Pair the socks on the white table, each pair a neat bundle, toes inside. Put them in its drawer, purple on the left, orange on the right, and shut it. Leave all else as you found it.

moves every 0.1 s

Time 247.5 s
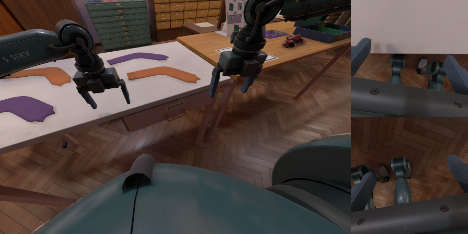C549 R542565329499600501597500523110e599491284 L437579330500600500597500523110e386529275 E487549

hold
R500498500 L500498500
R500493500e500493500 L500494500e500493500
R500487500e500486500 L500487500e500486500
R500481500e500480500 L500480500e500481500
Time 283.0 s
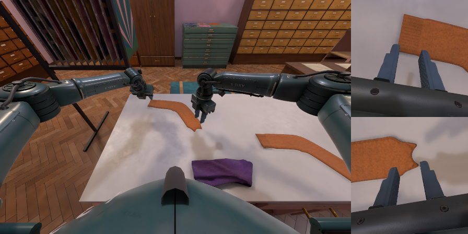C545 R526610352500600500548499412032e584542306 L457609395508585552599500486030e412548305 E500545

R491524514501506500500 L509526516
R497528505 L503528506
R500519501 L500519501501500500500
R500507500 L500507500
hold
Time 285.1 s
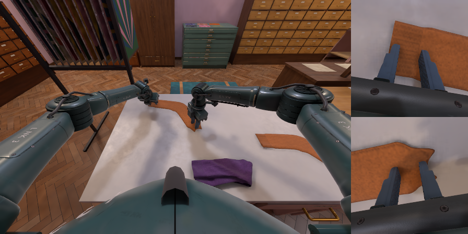C545 R524625356500600501543501410029e578551308 L461624404509583555599500484030e426559308 E500545

hold
R498504500499500500490 L501504499499500500490
R497505501499500500490 L503505498499500500490
R498505501499500500490 L503505498500500500490
R499505500499500500490 L501505498500500500490
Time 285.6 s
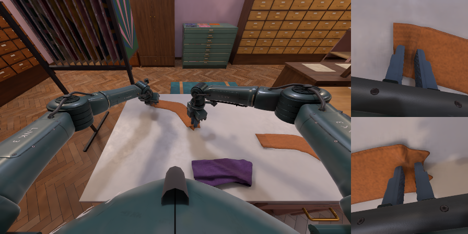C545 R523625356500600501543501410017e577551308 L462624404509583556599500485016e426559308 E500545

R500505499499500500492 L499505499499500500492
R501505499499500499495 L499505499499500500495
hold
hold
hold
R501502500 L500502499
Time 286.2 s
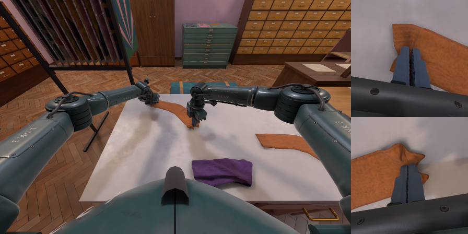C545 R523625356500600501543500410000e577551308 L462624404509582556599500484004e426559308 E500545

R500490500 L500490499
R499476501 L501476499
R498463503 L502462498
R497458503 L503458498
R497459503 L503459498
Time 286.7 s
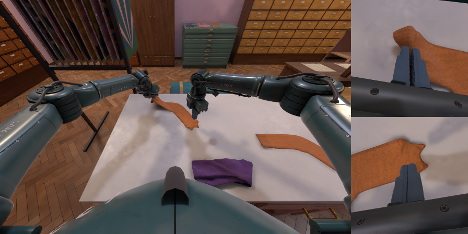C545 R522610357501600500543500410000e578544308 L463609403509583555599500484004e422551308 E500545

R498474501 L501474499
hold
hold
R500500500 L500500500
hold
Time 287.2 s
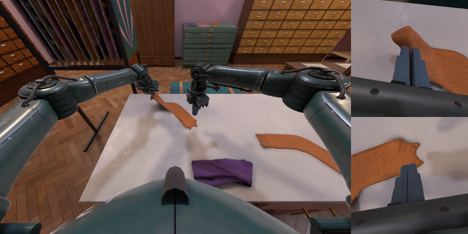C545 R521605357501600500543500410000e578541308 L463604402509583555599500484004e420548308 E500545

R500500500
hold
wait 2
R497509501500498500511
R495518501500496500521
R494523502500495500500
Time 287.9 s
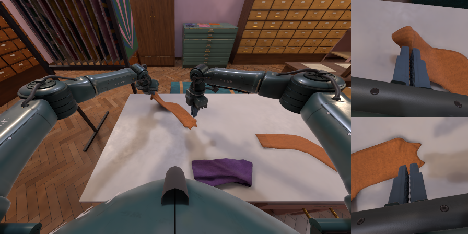C545 R520609357501600500546500411009e576543308 L463604402509583555599500484004e420548308 E500545

R494522502500495501523
R493522502500495501500
R494521502500496501500
R496513501
R499505501500499500500
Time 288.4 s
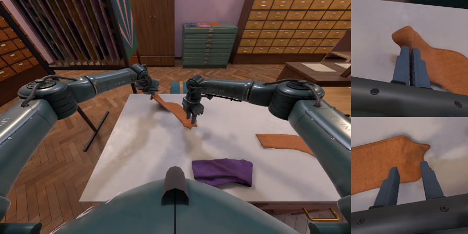C545 R517619358500600500552500415032e573549309 L463604402509583555599500484004e420548308 E500545

hold
R500500500
R500501500
R500508499
R500515499
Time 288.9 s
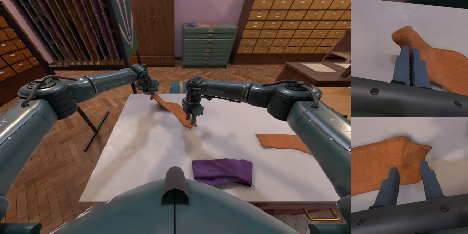C545 R517622358500600500552500415032e572550309 L463604402509583555599500484004e420548308 E500545

R500516499
R500511500
R500506499
R500502499
hold
hold
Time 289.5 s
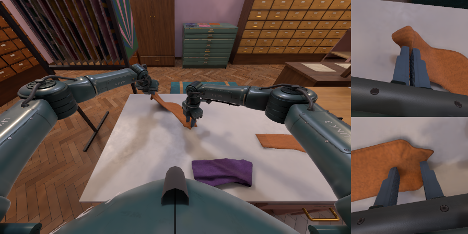C545 R517625358500600500552500415032e572552309 L463604402509583555599500484004e420548308 E500545

hold
R499502500500500500490
R498502501500500500490
R498502501500500500490
R500502500500500499490
R500502499500500500490
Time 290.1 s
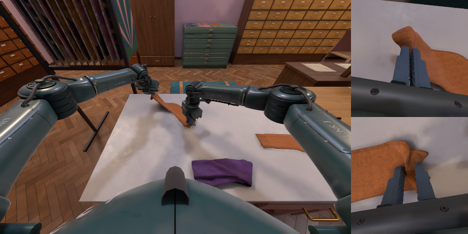C545 R517625359500600501552501415013e571552309 L463604402509583555599500484004e420548308 E500545

R501502499499500500493
R501502499499500500494
hold
hold
R501499500
R501485499 L500498500
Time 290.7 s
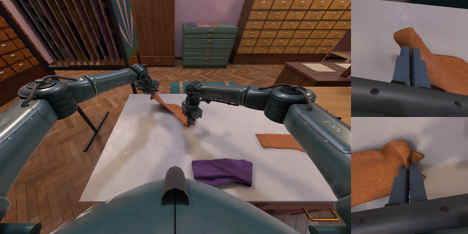C545 R517625358500600500552500415004e571552309 L463604402509583555599500484004e420548308 E500545

R501470499 L500496500
R501461499 L500493500
R501460499 L500494500
R501460500 L500494500
R501463500 L500495500
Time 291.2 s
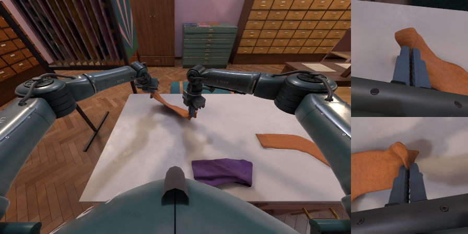C545 R517607358500600500552500415004e574543309 L463602402509583555599500484004e420546308 E500545

R501477500
R500492499 L500499500
hold
hold
hold
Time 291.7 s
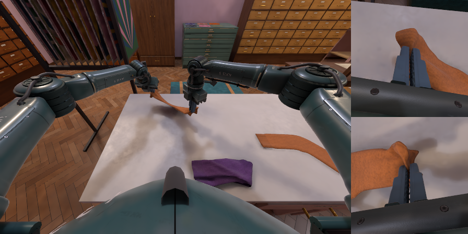C545 R517601357500600500552500415004e575540309 L463601402509583555599500484004e420546308 E500545

hold
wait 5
B500497500
B499494500
B499492500
B498490500
